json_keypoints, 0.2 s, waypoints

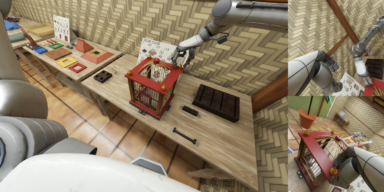R 646 -23 285, 2 0 -100, -11 99 0, 30, tips 15 28 134, 26 74 135, 7 73 135, -11 44 71. L 635 148 581, 22 -26 -94, -60 72 -34, 42, tips 14 -22 134, 25 -80 135, 7 -80 135, -11 -80 131. Base. Camera 130 23 584, 61 20 -77, 31 -95 0
{"right": {"points": [644.4, -22.3, 404.7, 648.8, -47.4, 284.8, 643.5, 2.4, 284.6], "thumb": [14.8, 27.5, 133.9], "index": [25.8, 74.0, 135.3], "middle": [6.8, 73.4, 134.9], "ring": [-10.7, 43.5, 71.2]}, "left": {"points": [608.3, 179.3, 693.7, 616.0, 170.6, 570.4, 653.4, 126.0, 591.4], "thumb": [13.9, -21.9, 133.8], "index": [25.3, -80.2, 135.3], "middle": [6.5, -79.7, 135.4], "ring": [-11.0, -80.2, 131.3]}, "base": [0.0, 0.0, 0.000]}

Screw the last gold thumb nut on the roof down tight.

{"right": {"points": [646.4, -20.6, 401.7, 658.6, -43.0, 281.8, 633.8, 0.6, 281.6], "thumb": [14.6, 27.5, 133.9], "index": [26.0, 74.5, 135.1], "ring": [-11.3, 43.1, 70.6]}, "left": {"points": [608.0, 180.8, 693.8, 615.7, 171.9, 570.4, 653.1, 127.3, 591.5], "thumb": [13.4, -21.8, 133.8], "ring": [-11.1, -80.8, 131.3]}, "base": [-0.1, 0.0, 0.000]}
